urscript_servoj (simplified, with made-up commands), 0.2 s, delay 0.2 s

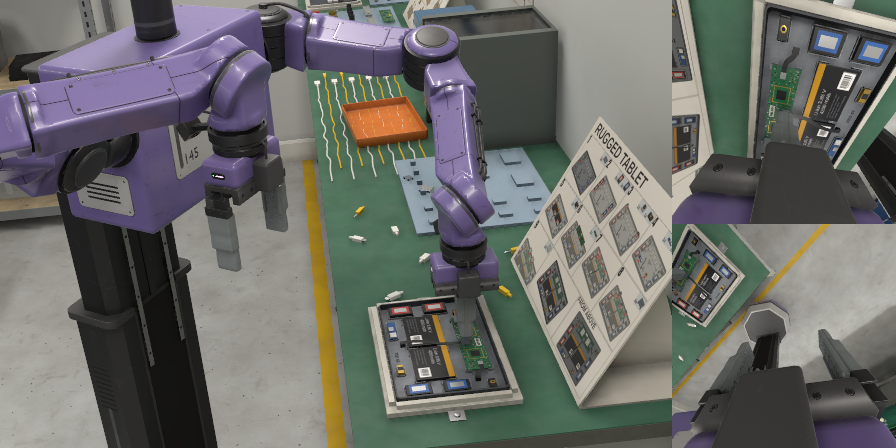R joints 153 66 48 129 -27 -110 89, 371 -248 333, 0 0 -100, 0 -100 0, 94. L joints 84 22 72 84 63 83 163, 515 60 51, 0 0 -100, -84 -55 0, 0. Torso joints 818. Base. Camera 1003 -1065 882, -47 75 -46, 87 49 -8
right: servoj([2.6705, 1.1556, 0.8297, 2.2484, -0.4695, -1.9153, 1.5530])
right: rq_move(0)
left: servoj([1.4708, 0.3772, 1.2648, 1.4603, 1.0923, 1.4470, 2.8459])
left: rq_move(255)
set_torso([0.818])
set_base([0.000, 0.000, 0.0000])

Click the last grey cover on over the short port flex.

right: servoj([2.6707, 1.1567, 0.8295, 2.2498, -0.4705, -1.9149, 1.5536])
left: servoj([1.5667, 0.7825, 1.2194, 1.8697, 1.1065, 1.4222, 2.6470])
left: rq_move(167)
set_base([0.000, 0.000, 0.0002])
